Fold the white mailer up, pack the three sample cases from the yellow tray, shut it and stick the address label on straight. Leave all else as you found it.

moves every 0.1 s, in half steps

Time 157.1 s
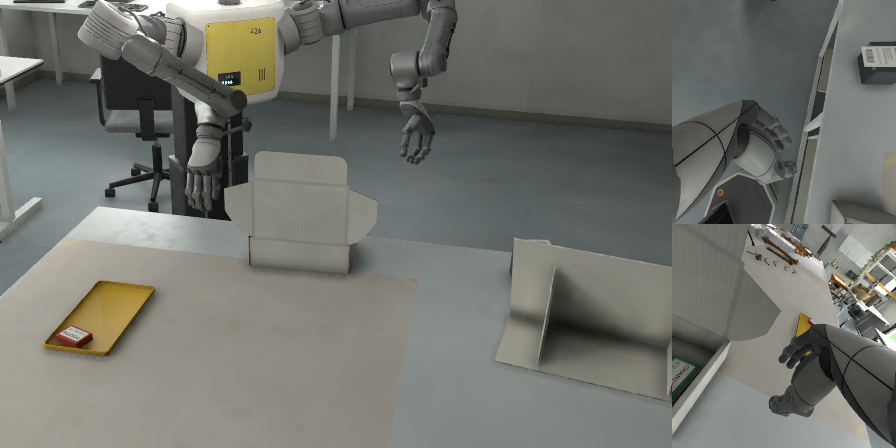C526 R422707703507600497476499403054t513516634i525586636m506586636r489586631e371602697 L549692756467578447426444463024t515470634i525429636m506429635r489429631e567606850

R426506416498508496500
R439506409498508496500
R447510404498510496500
R455510400496508496500
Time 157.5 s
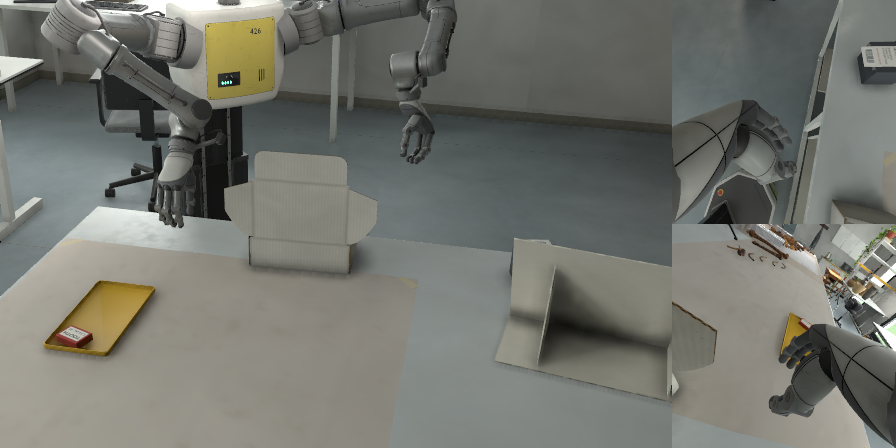C526 R409709683510599496470499405054t513516634i525586636m506586636r489586631e350601702 L549692756467578447426444463024t515470634i525429636m506429635r489429631e567606850

R458510398496508496500e461504511
R460510399496508496500e473506508
R462510399496508496500e480510504
R459512401496508494500e488514501
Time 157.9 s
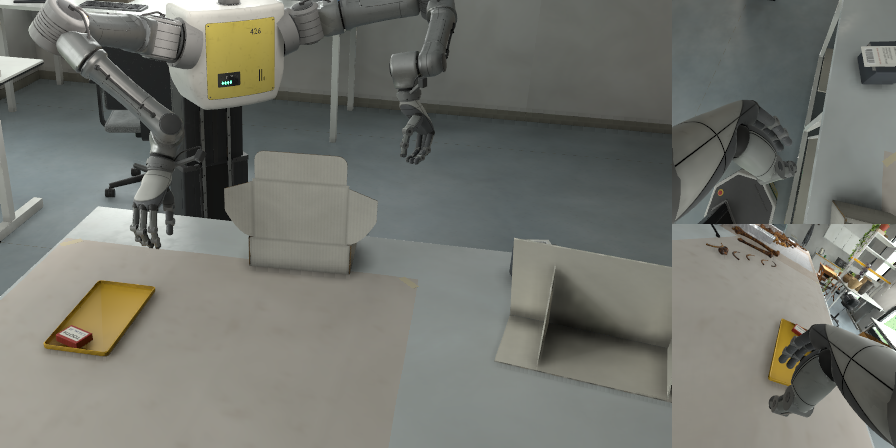C526 R401712661512599494465499406054t513516634i525586636m506586636r489586631e342602704 L549692756467578447426444463024t515470634i525429636m506429635r489429631e567606850

R460510399496508494500
R457512400496508496500
R457512400496508496500
R455512402496506494500
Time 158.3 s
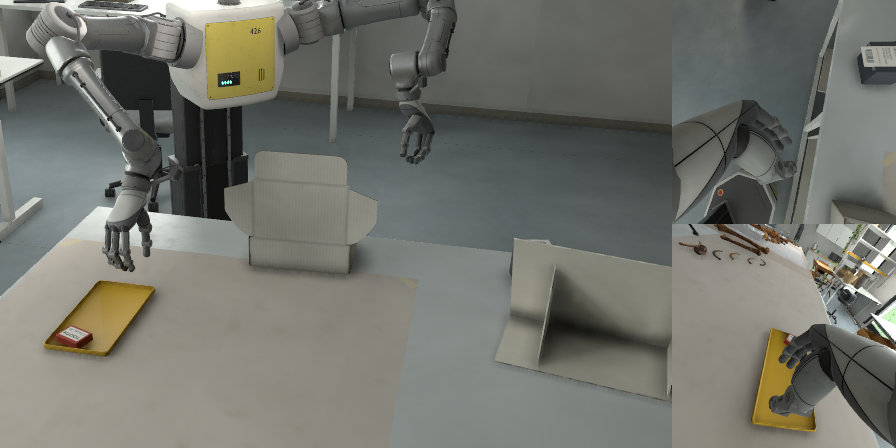C526 R391715639515599492460499408054t513516634i525586636m506586636r489586631e341606704 L549692756467578447426444463024t515470634i525429636m506429635r489429631e567606850

R455512404496506494500
R453512404496508496500
R451512404496508496500e525538482
R449512406496508496500e525544482
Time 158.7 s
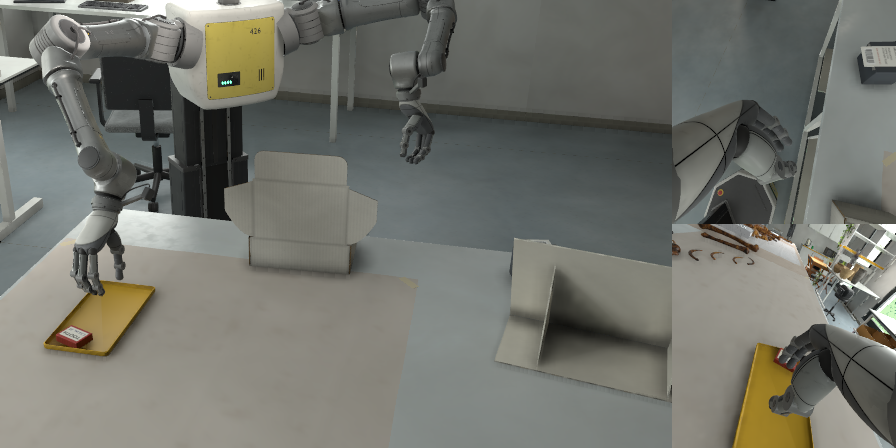C526 R381718619518598491455500411054t513516634i525586636m506586636r489586631e343612701 L549692756468578447426444463024t515470634i525429636m506429635r489429631e567606850

R447512408496506496500e521556484
R445512410496506494500
R446512416496506494500
R468508449
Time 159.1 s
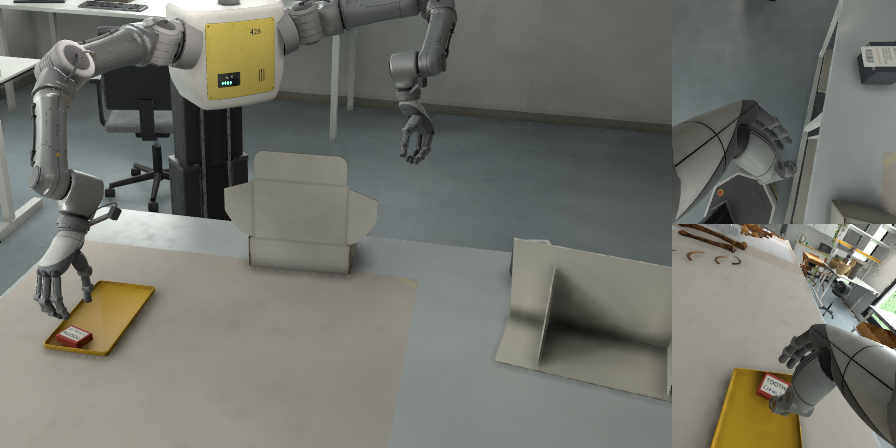C526 R369720600520597489452500413054t513516634i525586636m506586636r489586631e345625699 L549692755468578447426444463024t515470634i525429636m506429635r489429631e567606850

R491504485
hold
R506496504
hold
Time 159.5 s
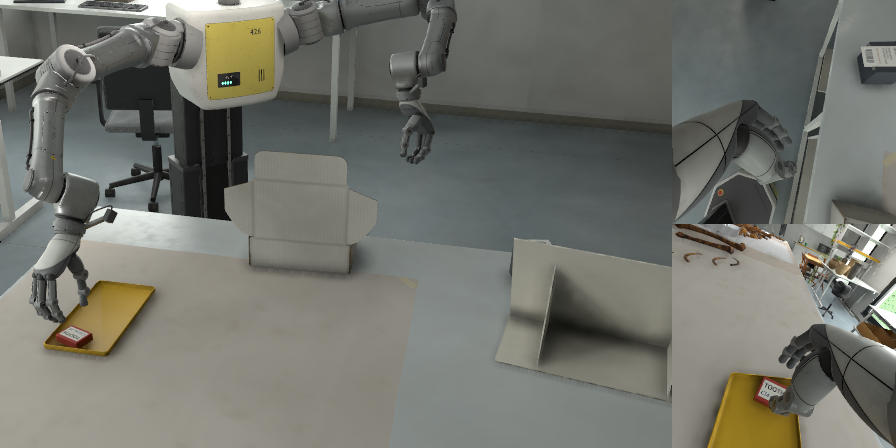C526 R369720599521597488452500413054t513516634i525586636m506586636r489586631e345628699 L549692756467578447426444463024t515470634i525429636m506429635r489429631e567606850

hold
hold
hold
R504496506
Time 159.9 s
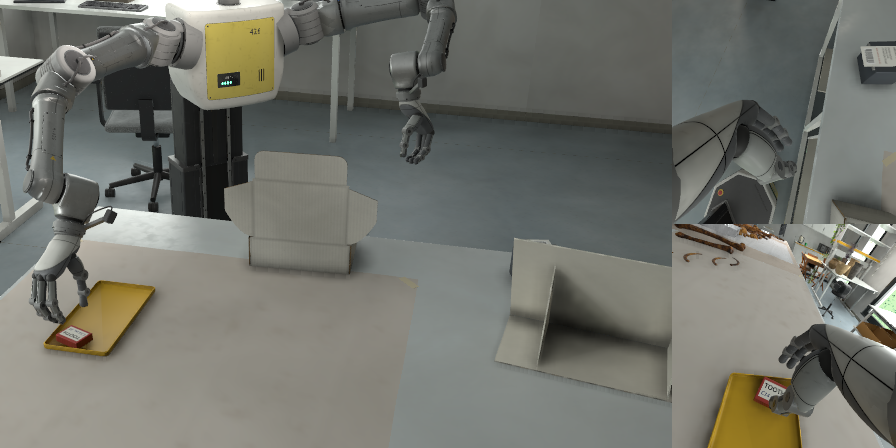C526 R369721599521597488451500413054t513516634i525586636m506586636r489586631e345628699 L549692755467578447426444463024t515470634i525429636m506429635r489429631e567606850

R505496508
R503496508
hold
hold
R500520504500502500500
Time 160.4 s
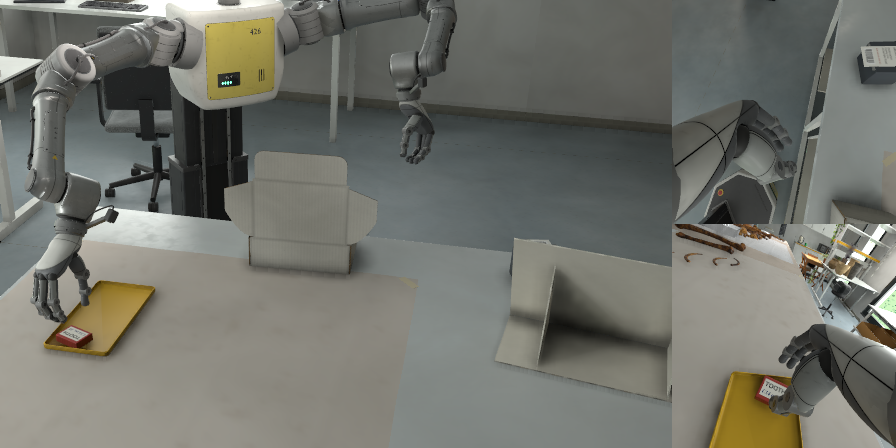C526 R369721600521597488451500413054t513516634i525586636m506586636r489586631e345627699 L549692755467578447426444463024t515470634i525429636m506429635r489429631e567606850

R498540504
R498546504
R500540504
R500534504
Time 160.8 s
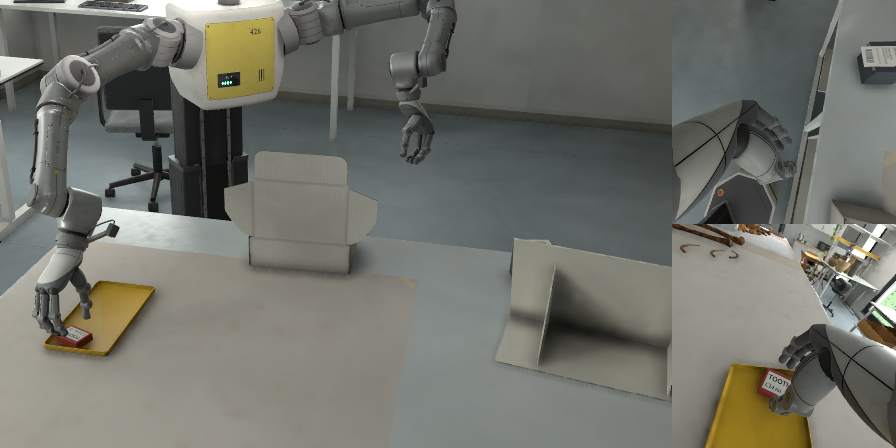C526 R369730599521597488451500413054t513516634i525586636m506586636r489586631e348634698 L549692755467578447426444463024t515470634i525429636m506429635r489429631e567606850

R502526506
R505514512
R509504519
R509504519
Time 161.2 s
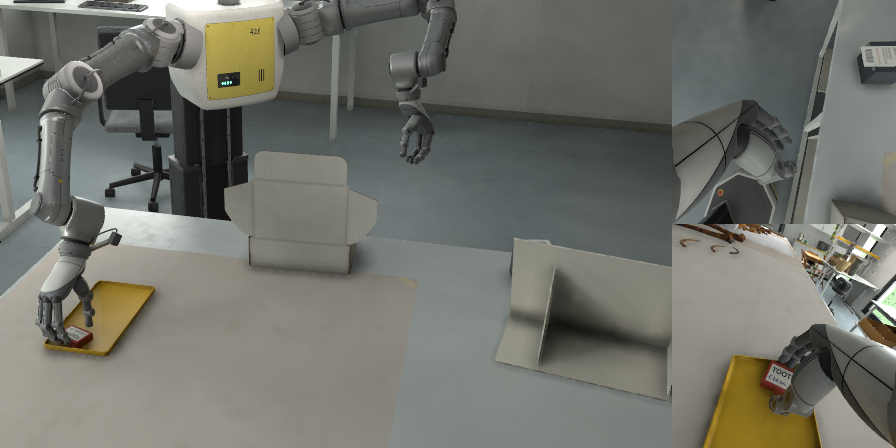C526 R370734601521597488451500413054t513516634i525586636m506586636r489586631e349636698 L549692755468578447426444463024t515470634i525429636m506429635r489429631e567606850

R505510512
R502508506500502500500
R500502504
hold
